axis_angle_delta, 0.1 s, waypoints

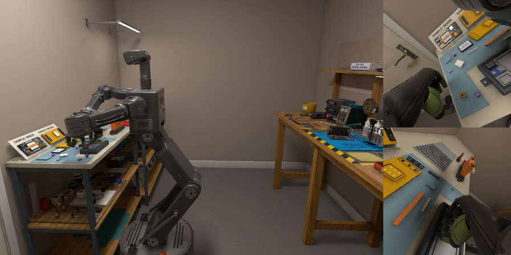R 399 -56 28, 0 0 -100, -3 -100 0, 12, tips 18 28 106, 18 66 107, 7 44 74, -10 40 65, -22 40 57. L 381 201 77, 0 0 -100, -100 1 0, 12, tips 17 -28 106, 17 -66 108, 6 -43 74, -10 -40 66, -21 -39 59. Base. Camera -300 1425 518, 4 -97 -25, -100 -4 -1

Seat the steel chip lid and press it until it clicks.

right position: 0.0 0.0 0.2; gripper: 1.2; thumb: 0.0 -0.1 0.0; index: 0.0 0.0 0.1; middle: 0.0 0.0 0.0; ring: 0.0 0.0 0.1; little: 0.1 -0.1 0.3
left rotation: 0.31 -0.76 -0.56 0.6; gripper: 1.2; thumb: 0.1 0.1 0.1; index: 0.0 0.0 0.0; middle: 0.0 0.0 -0.1; ring: 0.0 0.0 0.0; little: 0.0 0.0 -0.1
base: 0.0 0.0 0.0
